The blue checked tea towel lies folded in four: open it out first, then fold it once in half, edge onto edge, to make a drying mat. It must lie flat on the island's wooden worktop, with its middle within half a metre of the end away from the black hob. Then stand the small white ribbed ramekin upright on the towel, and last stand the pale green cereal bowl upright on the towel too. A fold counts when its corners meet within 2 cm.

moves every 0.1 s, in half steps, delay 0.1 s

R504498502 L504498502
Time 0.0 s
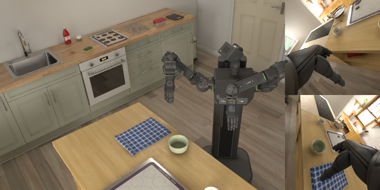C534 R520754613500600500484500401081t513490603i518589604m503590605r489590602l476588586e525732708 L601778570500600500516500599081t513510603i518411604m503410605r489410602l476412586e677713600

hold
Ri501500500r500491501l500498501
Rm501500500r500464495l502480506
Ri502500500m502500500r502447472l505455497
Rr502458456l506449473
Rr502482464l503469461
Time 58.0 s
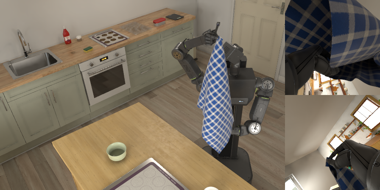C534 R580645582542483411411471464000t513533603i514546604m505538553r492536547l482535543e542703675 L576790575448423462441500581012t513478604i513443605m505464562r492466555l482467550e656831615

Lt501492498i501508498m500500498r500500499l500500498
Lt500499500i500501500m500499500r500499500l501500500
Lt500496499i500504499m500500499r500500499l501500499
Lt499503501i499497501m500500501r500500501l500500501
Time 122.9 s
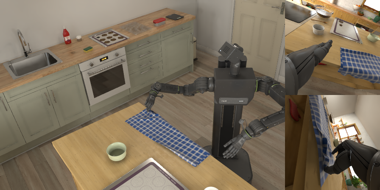C534 R476819672446577466506463407029t512510605i512567606m505537563r492533555l482533550e562818726 L592797546438559552545472585024t549414563i522380582m504374589r485382586l465400575e697763577

L490508511484508496500t499500500
Rt501500500 L483514516474514494500
L477518520466516492500
L473524522462520490500
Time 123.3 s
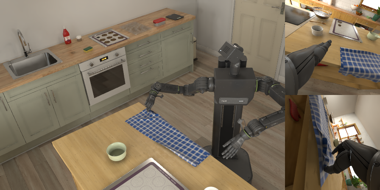C534 R476819672446577466506463407029t512510605i512567606m505537563r492533555l482533550e562818726 L590798547441563550547477585025t546413562i522380582m504371586r485378582l466397572e696763576

L470526523459522488500
L470526525457522487500
L470526525456522489500e464472500
L471528526456522489500e466472501
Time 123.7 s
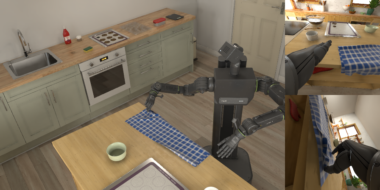C534 R476819672446577466506463407029t512511605i512567606m505537563r492533555l482533550e562818726 L586803550450576541556492583025t547413562i522380582m504371586r485378582l466397572e692761576

Rt501500499 L470526528456522489500
L471528526456522489500
L469526527456522489500
L470528528456522489500
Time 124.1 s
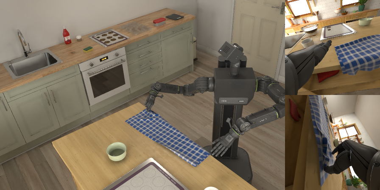C534 R476819672446577466506463407029t513511604i512567606m505537563r492533555l482533550e562818726 L581808553459587527565507575025t547413562i522380582m504371586r485378582l466397572e686756576

L471528526456522489500
L470530528456522489500
L471530526457522487500
Rt501500501 L470532525459522488500
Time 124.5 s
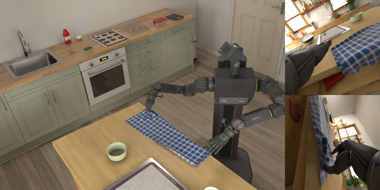C534 R476819672446577466506463407029t513511604i512567606m505537563r492533555l482533550e562818726 L576813557467594510575520563025t547413562i522380582m504371586r485378582l466397572e681756576

L470532525461520489500e459516502
L467538521468516493500
L467542517474512494500
L465548512484508496500
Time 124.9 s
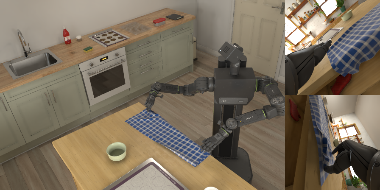C534 R476819672446577466506463407028t513511605i512567606m505537563r492533555l482533550e562818726 L572818560473596492582527550025t547413562i522380582m504371586r485378582l466397572e674759576

L468548506
L472544506
L480532504
L487520503
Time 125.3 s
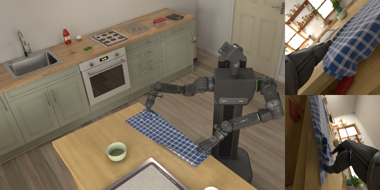C534 R476819672446577466506463407028t513511605i512567606m505537563r492533555l482533550e562818726 L566826561475596487585529545025t547413562i522380582m504371586r485378582l466397572e668765577

Rt501499500
hold
Rt500499500
hold
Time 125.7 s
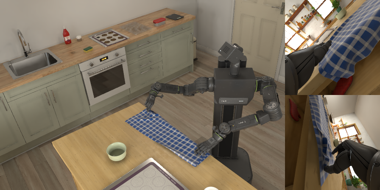C534 R476819672446577466506463407028t513511605i512567606m505537563r492533555l482533550e562818726 L564829561475596487585529545025t547413562i522380582m504371586r485378582l466397572e666768577

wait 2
L504502502
L504506502
L502510501
L502510501
L502512501
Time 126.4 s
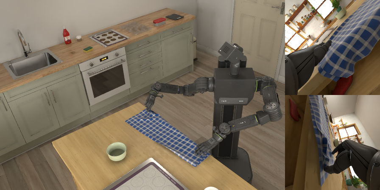C534 R476819672446577466506463407028t513511605i512567606m505537563r492533555l482533550e562818726 L564830561474596487585529545025t547413562i522380582m504371586r485378582l466397572e667769577

L502512501
L502512501
L501510503
L503510504
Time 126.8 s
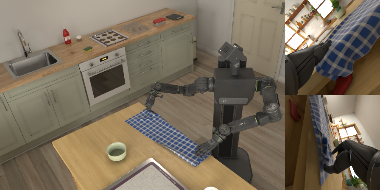C534 R476819672446577466506463407028t513511605i512567606m505537563r492533555l482533550e562818726 L564832561474596487585529545025t547413562i522380582m504371586r485378582l466397572e666771577

L503510504
L502512501
Rt501498499 L502512501
hold
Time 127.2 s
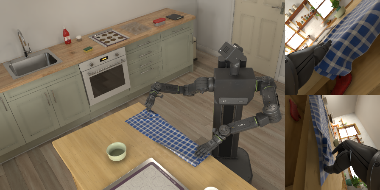C534 R476819672446577466506463407028t513511605i512567606m505537563r492533555l482533550e562818726 L564833561474596487585529545026t547413562i522379581m503370584r485377581l466397572e666772577

L502498501
Li501501502m500503504r500501501
hold
Rt500500501 Lm500503504r500502501
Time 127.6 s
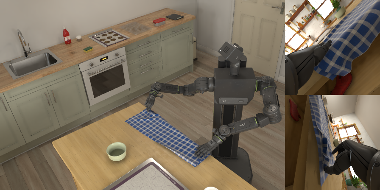C534 R476819672446577466506463407029t513510604i512567606m505537563r492533555l482533550e562818726 L564834561474595486584530545026t547413562i522379581m504370584r485377581l466397572e667773577

Li501500500m500503504
Li500500499r500501501
Lm500502502
Li500499498
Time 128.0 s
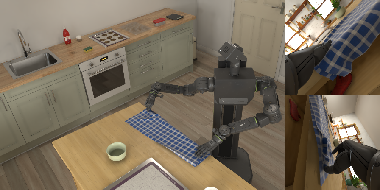C534 R476819672446577466506463407029t513511604i512567606m505537563r492533555l482533550e562818726 L564833561474596486584530545026t547413562i523379582m504370585r485378581l466397572e667773577

Li500499498m500501501
Li500499498m500501501
Lm500501500
R501498503 Lm500501500
R499498506 Li500499497m500501499
R496498512 Li500499497m500501498
R494498517 Li500499496m500500497
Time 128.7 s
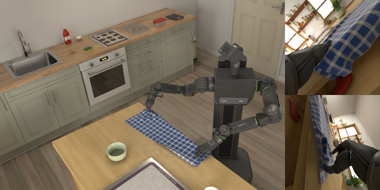C534 R475819672446577466506463407029t513511605i512567606m505537563r492533555l482533550e562818726 L564833561474595486584530545025t547413562i523380582m504371586r485379582l466397572e667773577

R491498522 Li500499497m500500497
R489498526 Li500500501m500502500
R488498528 Li500501503m500501502
R489500526 Li500501502
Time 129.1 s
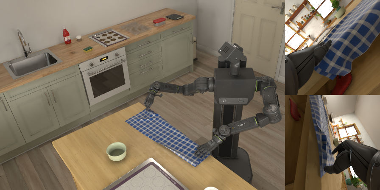C534 R474819675446577466506463407029t513511605i512567606m505537563r492533555l482533550e562818726 L564833561474596486584529545026t547413562i523379580m504371583r485378581l466397572e667773577

R492500521 Lm500500503
R495500515 Lm500502504
R497498510 Lm500502503
Lr500501502
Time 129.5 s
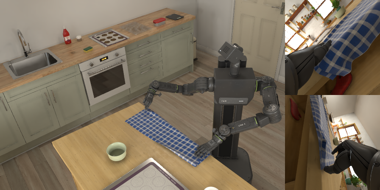C534 R472819678446577466506463407029t513511605i512567606m505537563r492533555l482533550e561817726 L564833561474596486584529545026t547413562i523379581m504370584r485378581l466397572e667773577

Lm500502503
hold
Lr499500500
Lm500502502
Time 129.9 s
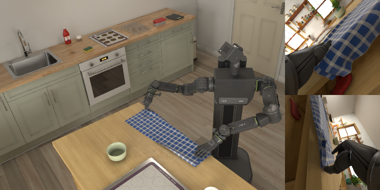C534 R472819679446577466506463407029t513511605i512567606m505537563r492533555l482533550e560817726 L564833561474596486584529545026t547413562i523379581m504370585r485378582l466397572e667773577

Lm500501501r500500499
Lm500502502r500500499
Lm500503504
R500500500
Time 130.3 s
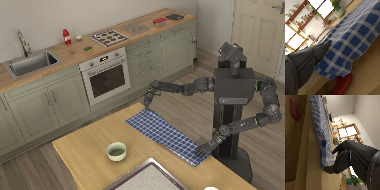C534 R472819679446577466506463407029t513511605i512567606m505537563r492533555l482533550e560817726 L564833561474596486584529545026t547413562i523379581m504370585r485378582l466397572e667773577

Lm500504504
Lm500502502r500500498
Rt500501500 Lm500502502r500500498
Lm500504503r500500497
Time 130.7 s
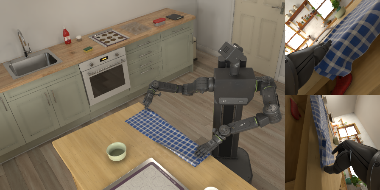C534 R472819679446577466506463407029t513511605i512567606m505537563r492533555l482533550e560817726 L564833561474596486584530545026t547413562i523379581m504370585r485378582l466397572e667773577

Lr500499497
Lr500499496
Lr500500499
Lm500504505r500500501
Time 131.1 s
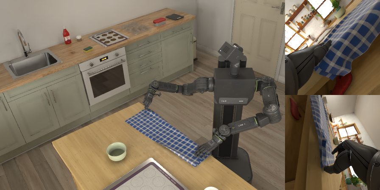C534 R472819679446577466506463407028t513511605i512567606m505537563r492533555l482533550e560817726 L564833561474596486584529545026t547413562i523379581m504371584r485377579l466397572e667773577

Lr500499501
Lr500500502
Lm500504505r500501502
Lr500502502
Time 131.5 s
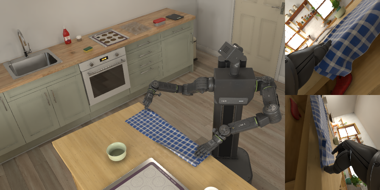C534 R472819679446577466506463407028t513511605i512567606m505537563r492533555l482533550e560817726 L564833561474596486584529545026t547413562i523379581m504371585r485377580l466397572e667773577

hold
Lm500505505
hold
R502498501
R502488501
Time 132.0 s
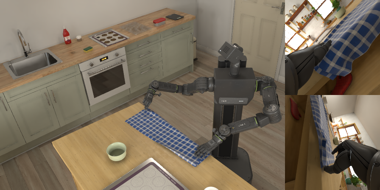C534 R472819679446577466506463407028t513511605i512567606m505537563r492533555l482533550e560817726 L564833561474596486584530545025t547413562i523379581m504371585r485378582l466397572e667773577

R500476500
R500464487504494502500
R499458470506490505500
R500460442513480509500 Lm500504506
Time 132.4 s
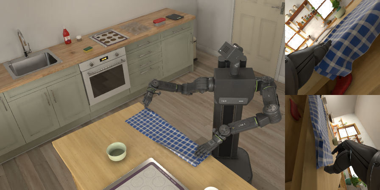C534 R472816678446577466507464407028t513511605i512567606m505537563r492533555l482533550e559816727 L564833561474596486584530545025t547413562i523379581m504371585r485378582l466397572e667773577

R499466417517472511500
R502474394521466515500
R502482380523462516500
R507490371523462516500e420468476
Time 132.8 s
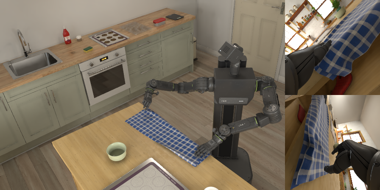C534 R471811665446577465523473406028t513511605i512567606m505537563r492533555l482533550e551812726 L564833561474595486584530545026t547413562i523379581m504371586r485378582l466397572e667773577

R512498365521462515500e419466470
R518508361520464514500
R525514358518466513500 Lm500505504
R527520361518470513500
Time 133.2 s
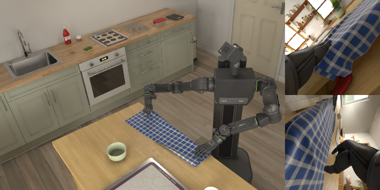C534 R473811644447577464543487411028t513511605i512567606m505537563r492533555l482533550e539807722 L564833561474595486584530545026t547413562i523379581m504371586r485378582l466397572e667773577

R525524369514474512500
R523528393511478510500
R517532417508484506500e462504452
R511530447504490504500e480514463
